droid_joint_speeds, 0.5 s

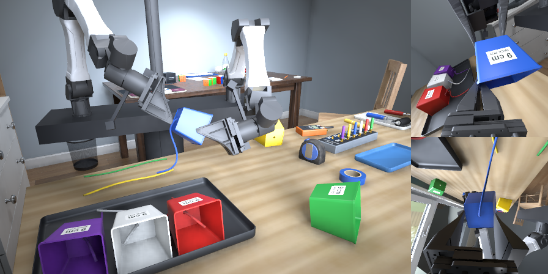R joints 25 14 121 -2 49 -43, 419 -36 159, 22 83 -52, -97 16 -16, 64. L joints 11 50 104 -14 17 111, 468 40 134, 0 -97 -23, -93 8 -35, 1. Camera 1145 -143 364, -90 26 -34, 29 96 -3

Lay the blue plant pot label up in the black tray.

[0.20, -0.04, -0.44, 0.82, 0.50, -0.29, 0.00, 0.00, 0.00, 0.00, 0.00, 0.00, 0.00, 1.00]
